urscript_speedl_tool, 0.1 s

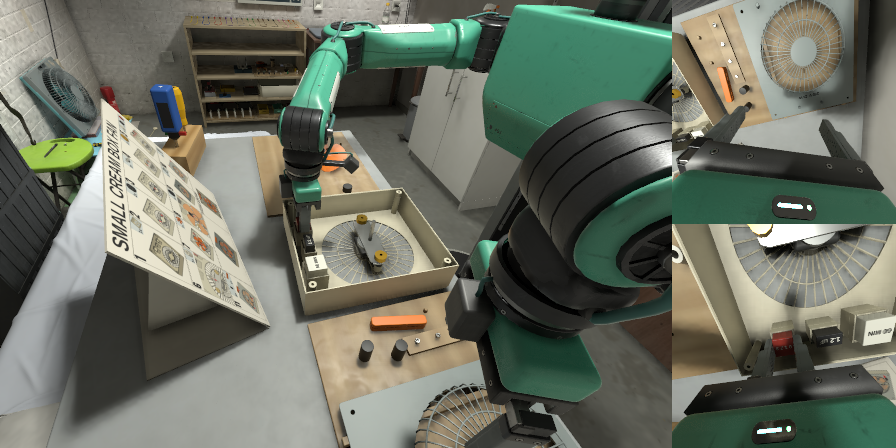R -36 441 497, 0 100 0, 27 0 -96, 27. L 148 286 122, 1 100 -1, -13 -1 -99, 110. Base. Camera 1302, 5 66 75, 100 -8 0

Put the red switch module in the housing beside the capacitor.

speedl(in_tool([0.001, -0.005, 0.005, 0.03, 0.00, 0.00]), a=5) # right
rq_move(158) # right
speedl(in_tool([0.000, 0.000, 0.000, 0.00, 0.00, 0.00]), a=5) # left
rq_move(0) # left
set_base([0.000, 0.000, 0.00])
